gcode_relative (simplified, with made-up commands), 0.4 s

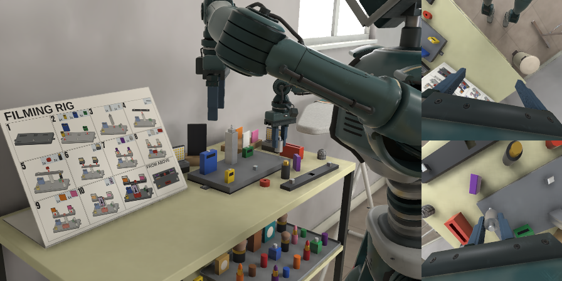R 259 -576 81, 0 0 -100, 74 67 0, 27. L 416 -12 324, 0 0 -100, 0 100 0, 110. Base. Camera 296 927 534, 13 -95 -29, -99 -14 1

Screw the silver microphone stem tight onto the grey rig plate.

T1 G91 G1 X-4.3 Y1.1 Z-4.5 A0.1 B0.0 C0.4 S18.9
